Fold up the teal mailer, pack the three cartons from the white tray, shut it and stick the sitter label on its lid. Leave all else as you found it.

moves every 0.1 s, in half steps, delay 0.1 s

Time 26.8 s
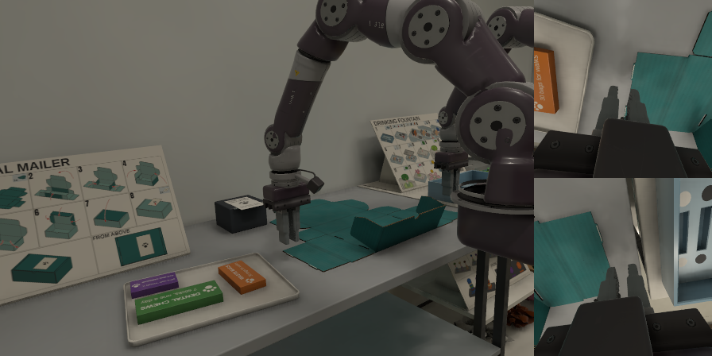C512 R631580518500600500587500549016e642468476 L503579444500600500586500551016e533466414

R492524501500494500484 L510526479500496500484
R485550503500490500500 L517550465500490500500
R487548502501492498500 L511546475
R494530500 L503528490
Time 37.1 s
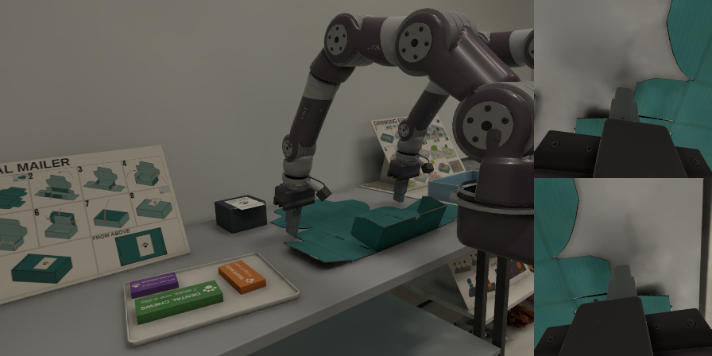C512 R597588532489598517584500553000e626481479 L506587474488598517583500555000e538477428

R500514497 L503516497
R501510498 L501510496
R501508498 L501508498
R501506498 L501506498
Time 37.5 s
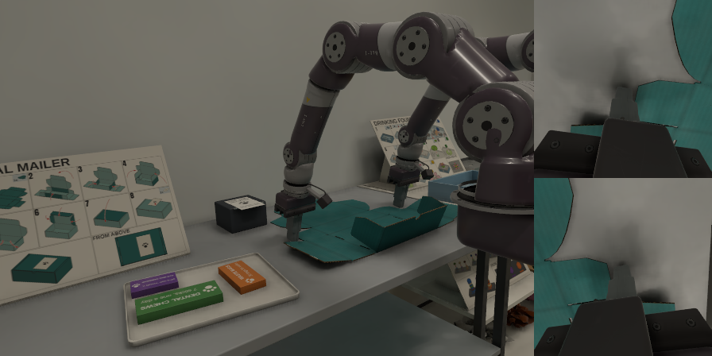C512 R597591532489598518585500553000e625483480 L506590474488598517583500555000e538479428

hold
hold
R494502495 L506502502
R489500491 L512500508
R485500487 L518500510
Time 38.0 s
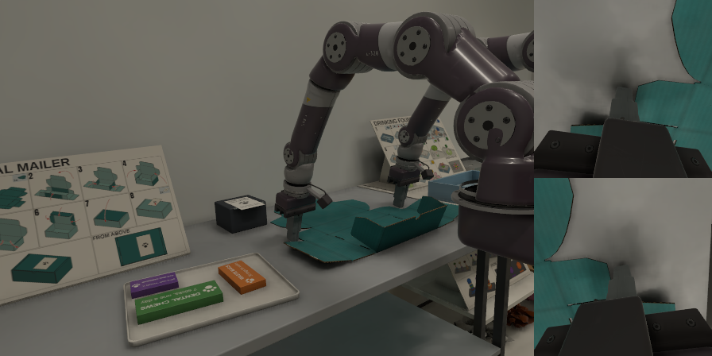C512 R596591532489598518585500553000e624483480 L506590474488598517583501555000e538479429

R485500487 L516500509
R491500492 L512500505
hold
R492500494
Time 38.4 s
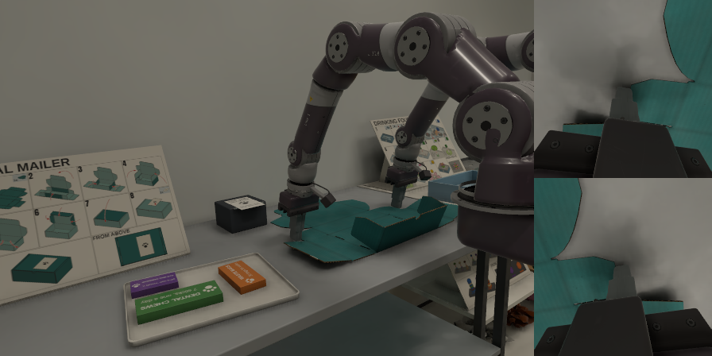C512 R595591531490598518584498553000e623483479 L508590475487598517583501555000e539479430

hold
R492498494 L509498505
R492494494 L510494506
R491486492 L510486506
